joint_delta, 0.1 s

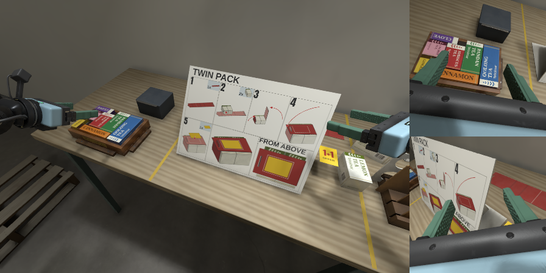R joints 22 56 12 128 -112 51 0, 504 -335 236, 82 44 -36, 48 -88 0, 79. L joints 54 59 -23 102 -115 50 2, 614 373 180, 78 -32 -54, -37 -93 0, 90. Torso joints 452. Base. Head 0 46. Camera 167 0 528, 70 0 -72, 0 -100 0

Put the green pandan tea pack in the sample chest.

R501500499500500500501500 L496510506508509502502500 B500500500 E499500
